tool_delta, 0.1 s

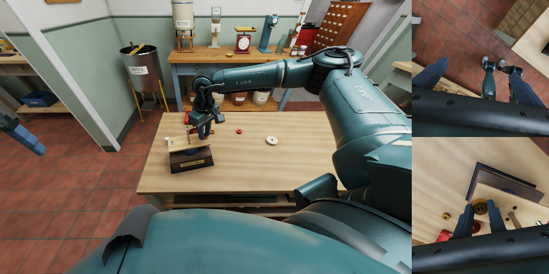R -6 384 388, 0 100 0, -69 0 -73, 25. L -421 233 167, 0 100 0, 92 0 39, 110. Base. Head -23 46. Camera 533, 0 72 70, 100 0 0

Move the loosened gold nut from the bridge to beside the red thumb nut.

R500500499500500457475 E500500
